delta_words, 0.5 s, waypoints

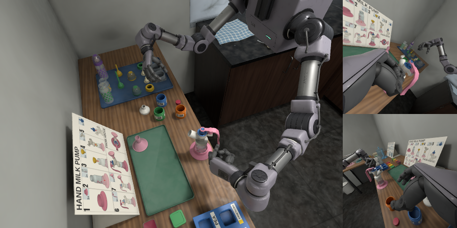R -96 689 782, 67 63 -39, -47 -5 -88, 56, tips 15 11 124, 24 82 125, 5 82 125, -14 82 121, -36 83 109. L 140 731 378, 14 37 92, 99 -2 -14, 0, tips 24 -46 83, 21 -52 126, 5 -43 78, -11 -39 70, -27 -38 61. Base. Camera 1733, -6 79 61, 100 7 0

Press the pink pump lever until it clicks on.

Rt500499500i500500500m500500500r500500500l501500500 L left 1 up 2 away 2 tipnear 6 tipleft 4t498502497i500505498m500500496r500500496l500500498 B500500500
